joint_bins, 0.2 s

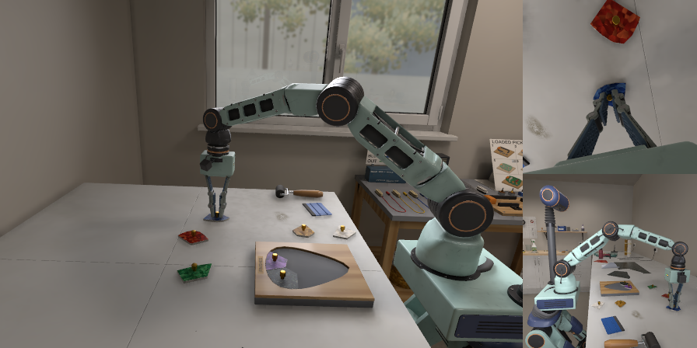R joints 12 48 -21 63 17 71 60, 607 -244 29, 1 1 -100, 100 -4 1, 11. Torso joints 295. Base. Camera 502 670 450, -3 -95 -31, -100 1 4

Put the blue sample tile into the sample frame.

128 127 128 127 128 130 128 0 128 128 128 128
